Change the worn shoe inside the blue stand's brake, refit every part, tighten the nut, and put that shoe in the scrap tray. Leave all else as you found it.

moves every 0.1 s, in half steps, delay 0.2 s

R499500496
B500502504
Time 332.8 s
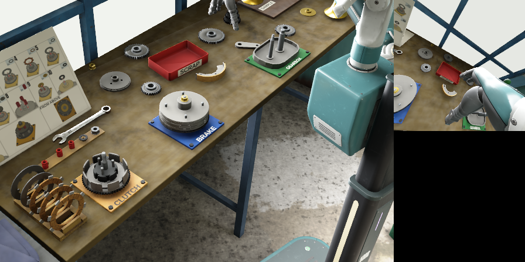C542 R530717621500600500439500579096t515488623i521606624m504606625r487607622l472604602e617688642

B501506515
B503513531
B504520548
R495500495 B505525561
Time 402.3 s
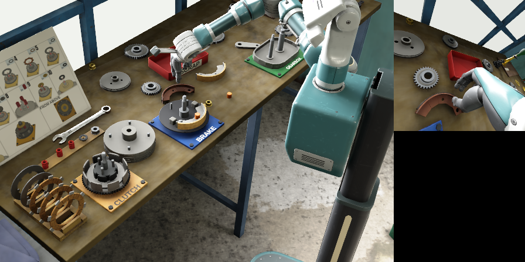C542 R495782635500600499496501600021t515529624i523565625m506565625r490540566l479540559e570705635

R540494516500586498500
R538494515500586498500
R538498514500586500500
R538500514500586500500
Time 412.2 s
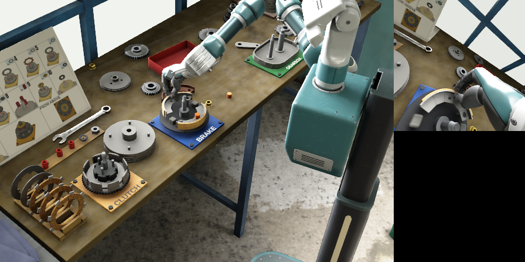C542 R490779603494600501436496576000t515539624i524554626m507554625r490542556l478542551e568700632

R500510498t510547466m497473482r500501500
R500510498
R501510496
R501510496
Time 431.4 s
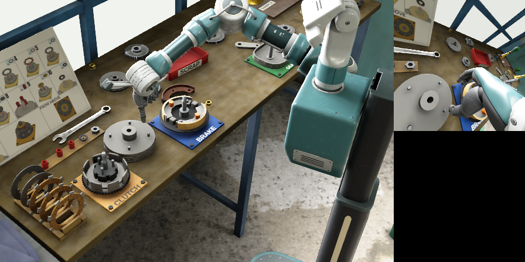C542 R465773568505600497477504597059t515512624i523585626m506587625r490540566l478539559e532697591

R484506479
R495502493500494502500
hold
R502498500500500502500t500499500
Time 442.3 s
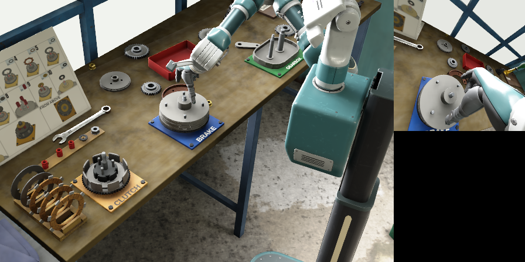C542 R502763590500600500457500590065t515493624i515603625m506543574r490540566l479539560e565688626

R553518563500478500500t500511486i500489491e592520552
R565546576500476500500t501510484i500488484
R567564576500474500500t501509488i501489486
R564578571500474500500t501511494i501490491e620584552
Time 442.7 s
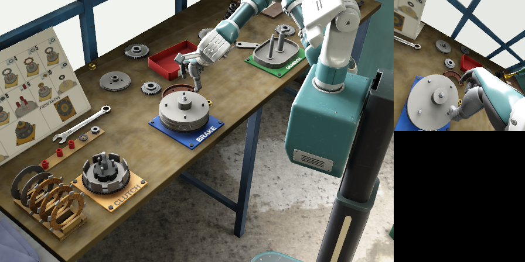C542 R509762599500600500448500585038t515511615i515585619m506543574r490540566l479539560e582692636

R553582561502478500500t501510498i501490497e605588539
R540586544502486500500t501505500i501495500e575586525
R524578523500492500500t500501500i500495500e539564512
R511564508500496500500i500497500
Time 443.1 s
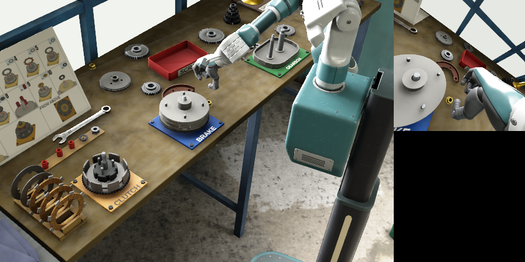C542 R520778614500600500435500576019t517523607i517571607m506543574r490540566l479539560e602708644

R502540500
R500518498t500502500i500499500
R500504498t501504499i501496499m500500499r500500499l500500499
Rt501501500i500499500m500500501r499500500l500501500
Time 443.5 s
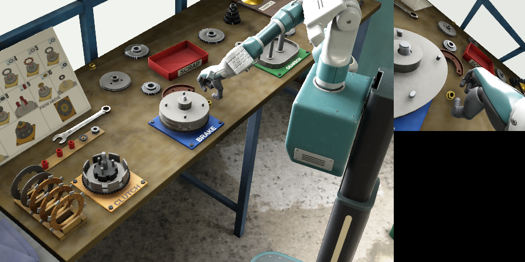C542 R522790616500600500433500574018t516523607i517568608m506543574r490540566l479539560e602713644

Rt500503499i500497499m500501500
R501500496t500501500i499502500m500500501
R501514496500504500500
R501530496500508500500r501500500l500499500
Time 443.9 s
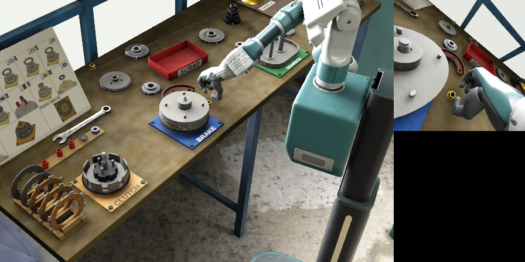C542 R522790616500600500433500574013t517527606i517566607m506544574r489540566l479540560e602713644

R503542496
R503540496
R503526496
R500510498
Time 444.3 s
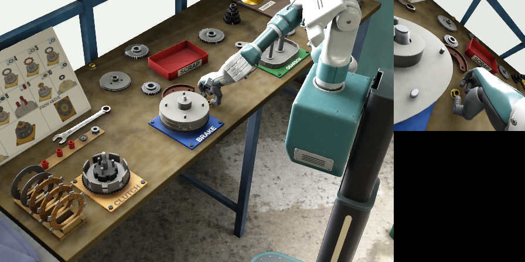C542 R522797616500600499435500576014t517527606i517568607m506543574r490540566l478539560e599716644

hold
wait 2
Rt500505500i500496500
hold
Ri500495500
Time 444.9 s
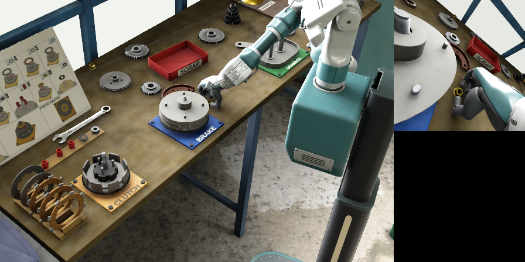C542 R522799616500600500435500576013t517527606i517567607m506543574r490540566l478539560e599717644

Ri501495500
hold
Rt500498499i500499499
Rt501503497i501496497m500500498r500500498l501501498
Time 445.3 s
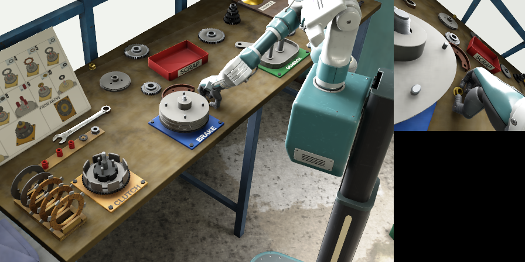C542 R522799616500600500435500576007t517531606i518562608m506543574r490540566l478539560e599717644

Rt501508496i501492496m500500497r500500497
Rt501510496i501491496m500500497l501500497
Rt501511496i502489495m500500497r500500497l500500497
Rm500500497r500500497
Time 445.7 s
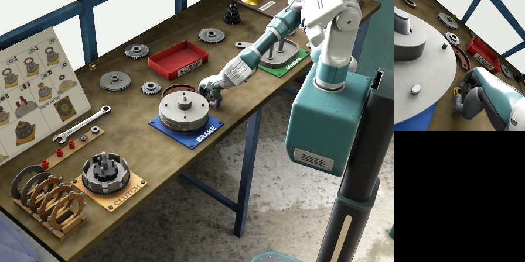C542 R522799616500600500435500576006t518532605i518562607m506543572r490540564l479539558e599717644

Ri502488495m500500497l500500498
Rt501511495m500500497r500500497l501501498
R500496498
R500480498m500500497r500500497l500501498
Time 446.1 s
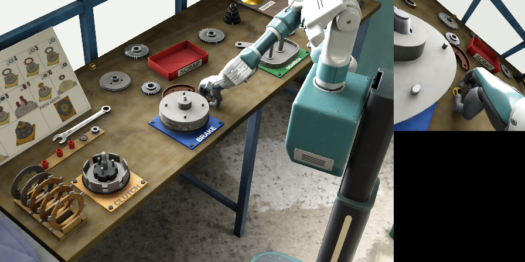C542 R522799616500600500435500576006t518532606i518561608m506543568r491540560l479540555e599717644

R500458498
R501424496i502489493m500500497r499501498l500500498
R498398491502494500500e527460497
R481390474502472500500
